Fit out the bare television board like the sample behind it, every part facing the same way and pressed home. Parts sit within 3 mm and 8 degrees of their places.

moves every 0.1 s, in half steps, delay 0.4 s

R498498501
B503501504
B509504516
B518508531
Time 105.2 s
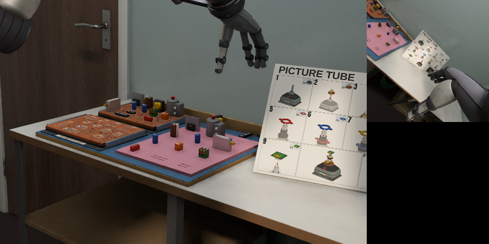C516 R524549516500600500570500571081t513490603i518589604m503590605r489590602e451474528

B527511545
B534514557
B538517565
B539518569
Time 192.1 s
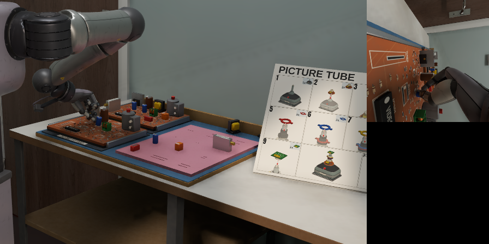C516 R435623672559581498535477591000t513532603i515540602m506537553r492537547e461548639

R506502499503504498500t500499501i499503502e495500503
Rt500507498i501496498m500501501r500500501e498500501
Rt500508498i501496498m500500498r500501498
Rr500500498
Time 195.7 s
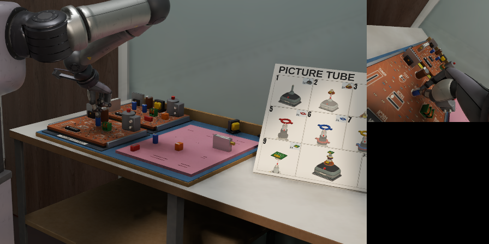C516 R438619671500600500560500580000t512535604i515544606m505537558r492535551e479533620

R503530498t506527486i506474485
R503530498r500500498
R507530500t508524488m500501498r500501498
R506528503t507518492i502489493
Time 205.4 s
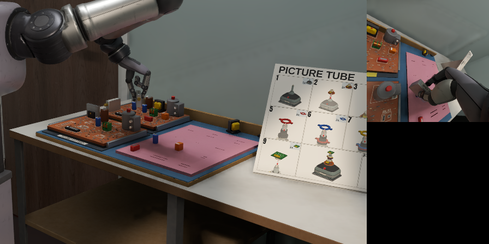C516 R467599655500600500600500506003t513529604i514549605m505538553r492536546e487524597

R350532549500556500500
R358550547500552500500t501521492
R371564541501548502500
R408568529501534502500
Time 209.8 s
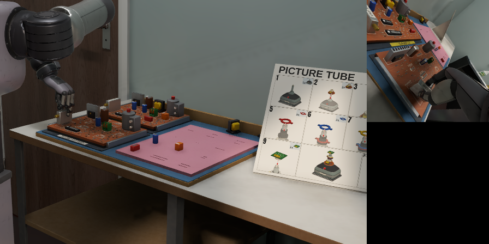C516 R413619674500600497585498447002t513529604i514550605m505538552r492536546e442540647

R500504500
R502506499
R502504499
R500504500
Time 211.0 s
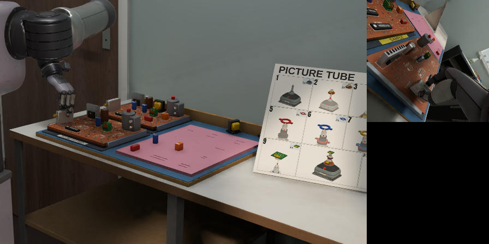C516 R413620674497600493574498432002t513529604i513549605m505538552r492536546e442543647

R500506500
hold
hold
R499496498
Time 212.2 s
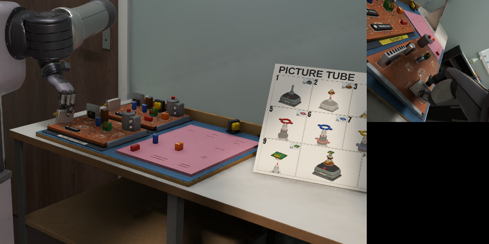C516 R413620674497600493574498433002t514529604i513549605m505538552r492536546e443543647

R500498500500498500500
R501498502497494502500t498521491
R502498503493488504500
R500498504491484505500
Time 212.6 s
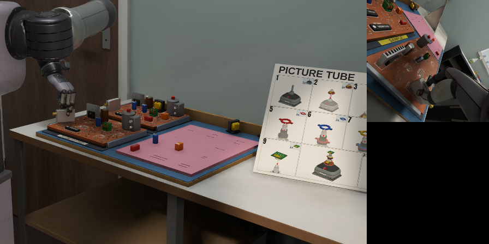C516 R413619674497600493574498432002t518529604i513550605m505538552r492536546e443542647

R500496504491484505500
R500496504491484505500
R500498504491484505500
R499502503495488503500
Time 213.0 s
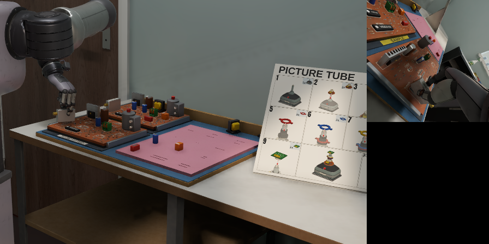C516 R413619675496599491576497435002t516529604i513550605m505538552r492536546e443543647

R500506500
R502506499
R503504501
R501504502t498521491i504477489
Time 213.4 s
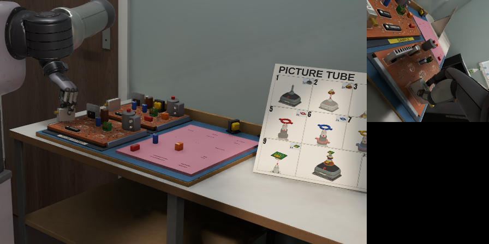C516 R414619675494599485582496443002t516529604i513550605m505538552r492536546e442543647

R498504504
R496504500
hold
R498504497
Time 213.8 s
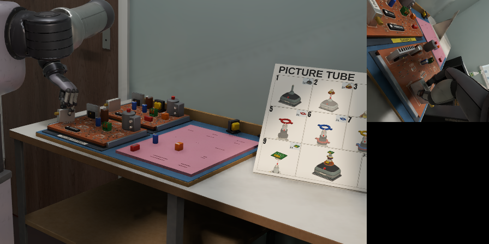C516 R414619675494598483584496446002t515529604i513550605m505538552r492536546e441544648

R501502497
R504502500
R505502504
R500504504
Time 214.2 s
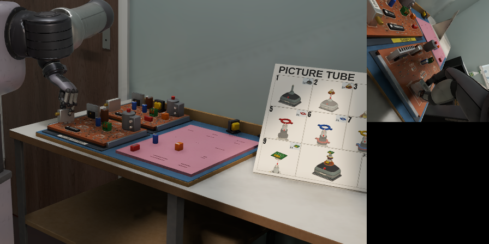C516 R413620675494598483584496446002t514529604i515550606m505538552r492536546e441544648

R497506502t504521491
hold
hold
R497504499
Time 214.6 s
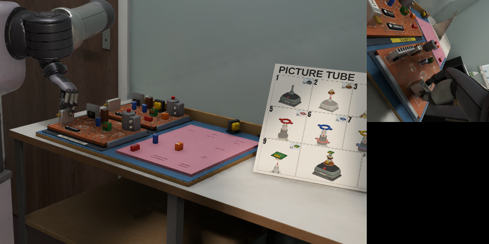C516 R414620675494598483584496445002t512530604i515550606m505538552r492536546e442544647

hold
Rt507521491
R497502499
R497498499
R497496499
R498494501
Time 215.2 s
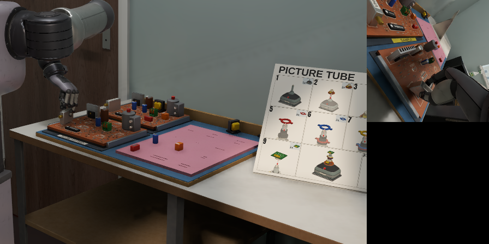C516 R414620676494598484584496446002t510530604i515550606m505538552r492536546e441544648

R499494498
R499494498
Rt506522491
hold
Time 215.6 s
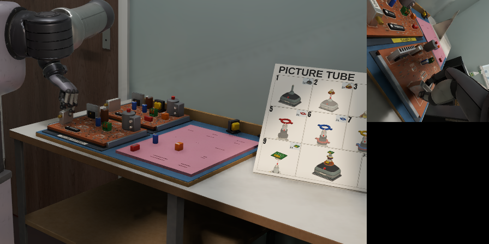C516 R414620676494598484584496446002t512529604i515549606m505538552r492536546e441544648

hold
R498496497503506498500
R497494495507512496500
R494494490513522490500
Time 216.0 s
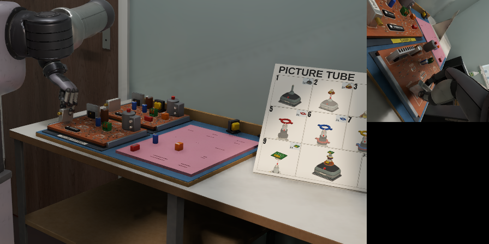C516 R414619676494598484584496445002t513529604i515549606m505538552r492536546e441543648

R490494487515530486500
R490496487515528486500
R492496491510522489500
R497498495506512494500
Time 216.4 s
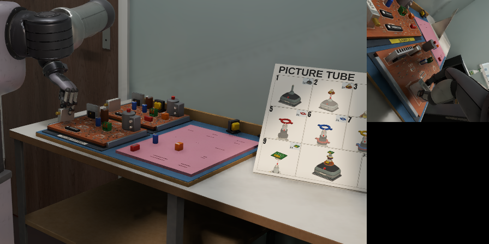C516 R414619675494599485582497443003t515529604i515549605m505538552r492536546e442543647

hold
hold
hold
R503498501493500511500
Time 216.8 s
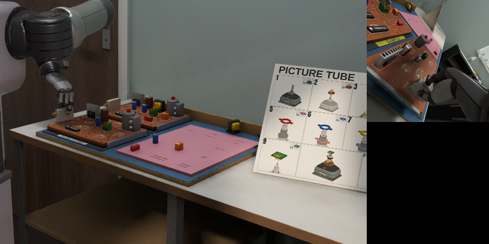C516 R412618674500600494571496430003t515529604i515549605m505538552r492536546e442542647

R508500505484500524500
R510502508476500530500
R509502507476498530500
R505500504484498521500
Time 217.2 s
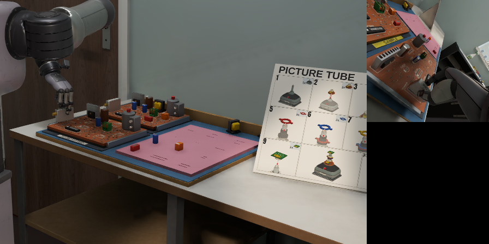C516 R412618674501600496570496428003t515529604i515549605m505538552r492536546e442542647

R503500501
R499498498499500503500
R499498498
hold
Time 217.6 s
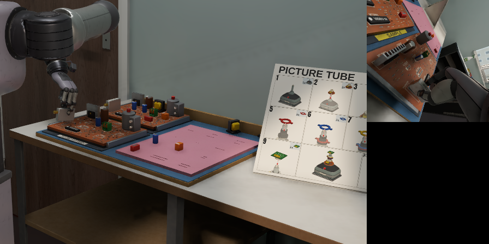C516 R413618674485597484570499429003t516529604i515549605m505538552r492536546e445545647

hold
R497502499502496499500
R497506499502490496500
R497508499
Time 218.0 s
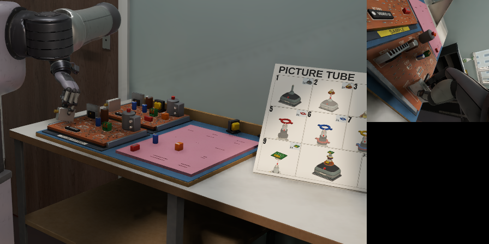C516 R414618675481596481570500429003t516529604i515549605m505538552r492536546e446546646

R500510500
R503510501
R505510501
R502508503
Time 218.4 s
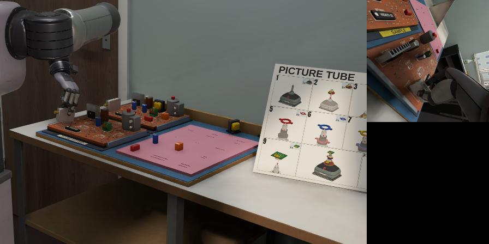C516 R414619675482596481572500431003t515529604i515549605m505538552r492536546e445546646

R499508505
R497508502
R496508498
R500508496
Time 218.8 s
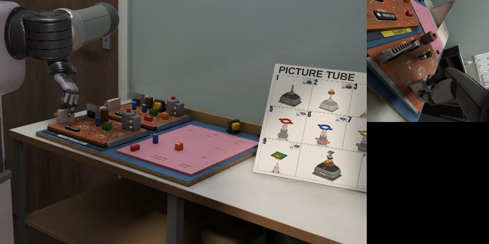C516 R414620675483597481574500432002t514529604i515549605m505538552r492536546e445546647

R504506495
R507506500
R508506505
R505508504
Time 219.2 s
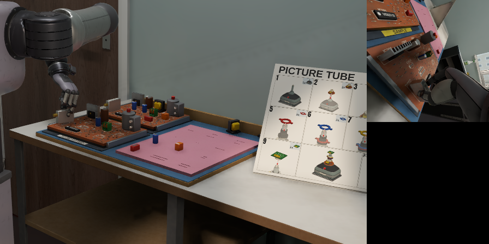C516 R413620674483597481573499432002t515529604i515549605m505538552r492536546e444546647

R499510503
hold
hold
hold
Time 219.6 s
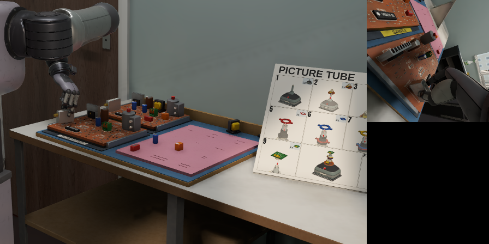C516 R414620674483597481573500432002t514529604i515549605m505538552r492536546e445546647

R502504503
R502500503
R502498503
R503498501
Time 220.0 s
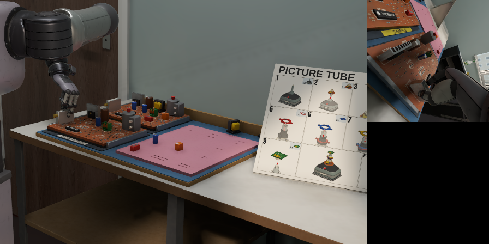C516 R413620674483597481573500432002t514529604i515549605m505538552r492536546e445546647

hold
hold
hold
R501500502496498505500
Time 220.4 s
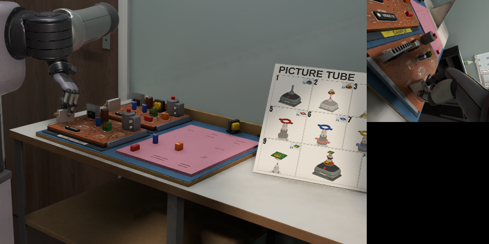C516 R413620675483597481573499432003t515529604i515549605m505538552r492536546e445546647

R502502503493498509500
R502506503
R502508503
R503510501498500501500
R505510501
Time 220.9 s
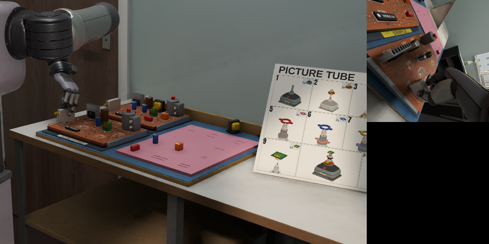C516 R414619675483597480574500432003t515529604i515549605m505538552r492536546e445546647

R502510503
R499510505
R495510503t506522491i503478490
R495510499
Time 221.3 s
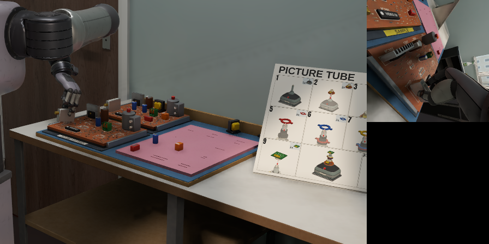C516 R414619675480595478574500433002t515529604i515549605m505538552r492536546e445547647

R500510496
R504508495
R509506499
R509506504
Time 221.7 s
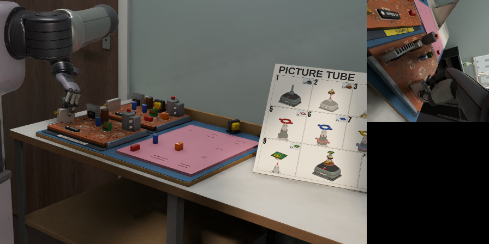C516 R414620675480595477574500433002t514529604i514549605m505538552r492536546e444547647

R505510504
R501512502
hold
R501512502
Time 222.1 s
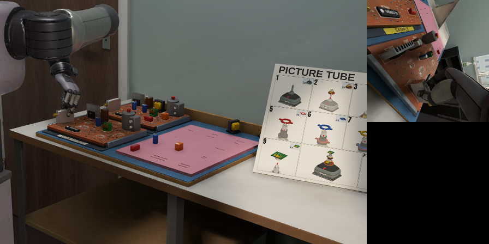C516 R414620675479595478574500433003t515529604i513549605m505538552r492536546e445547647

hold
hold
hold
R504504502t504522491i504479491
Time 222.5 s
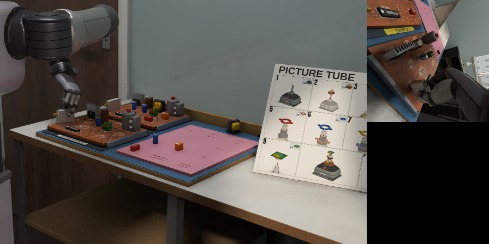C516 R414620675479595478574500433002t515529604i513549605m505538552r492536546e445547647

R504498502500498500500
R501496502501490497500
R497498499501482495500e481478504
R495500499502478492500
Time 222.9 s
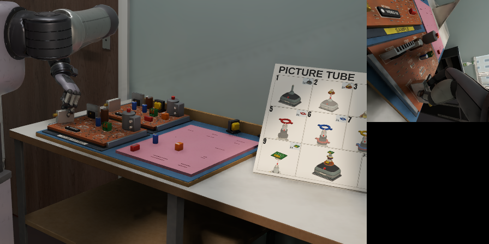C516 R414620675479595477574500433002t515529604i513549605m505538552r492536546e445547647

R494502497502478492500
hold
hold
R500500500500498500500t500521491i504478490
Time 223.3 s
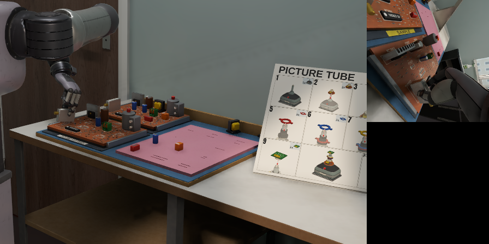C516 R414620675482596477578499437002t516529604i513549605m505538552r492536546e444546647

hold
hold
R499498498504500495500t500520492i504479491
R499494498507500491500t499517493i503481492
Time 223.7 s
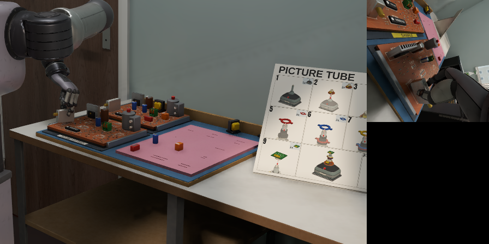C516 R413620675487596476583497445002t517529604i513550605m505538552r492536546e441544648

R494494494510500489500t499516494i503483493
R492494491510500489500t499514495i503484494
Rt499513495i503485494
R495498496t498513496i502486495
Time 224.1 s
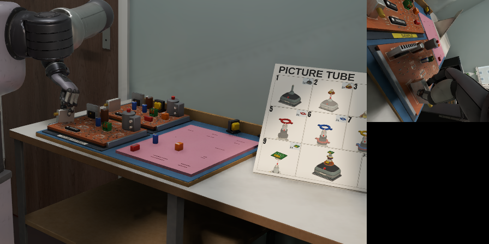C516 R413620675488596477583497445002t517529604i513550605m505538552r492536546e441544648

Rt498512496
Ri502487495
hold
Ri502488496
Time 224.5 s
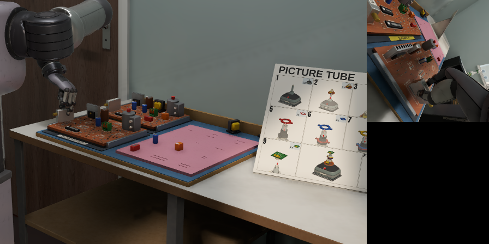C516 R413619674494598482583495445003t516529604i513550606m505538552r492536546e440542648

hold
Rt501512496
hold
hold
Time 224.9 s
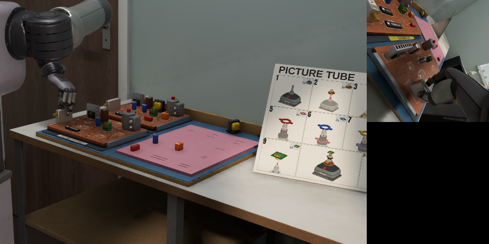C516 R413619674494598482583495445003t514528605i513550605m505538552r492536546e440542648

R497500499507506496500
R497502499513510495500
R499504498513508495500
R499506498
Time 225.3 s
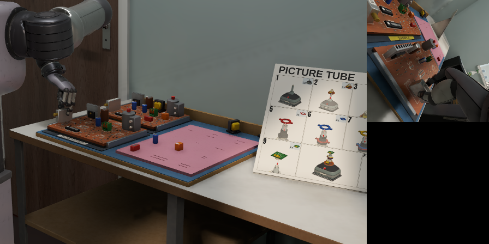C516 R413619674494598482583495445003t514528604i513550606m505538552r492536546e440542648

R499508498
R499510498
hold
hold
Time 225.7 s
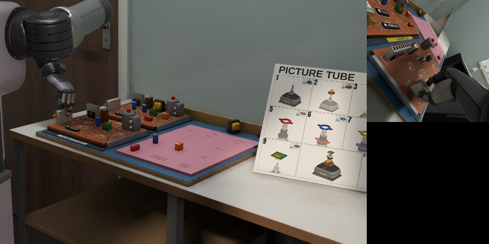C516 R412620674496599488581496441003t514528604i513550606m505538552r492536546e440541648

hold
R497504499t501521491i504478490m500499501r500500501
R497510499t503533482i507467480m500499502
R499516498t505537478i509463475m500500501
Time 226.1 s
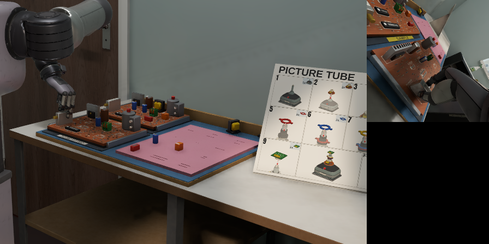C516 R413621674496599489581496441003t514528604i513550606m505538552r492536546e440542648

R499520498t505537478
R499522498
R499524498m500500499
R499526498
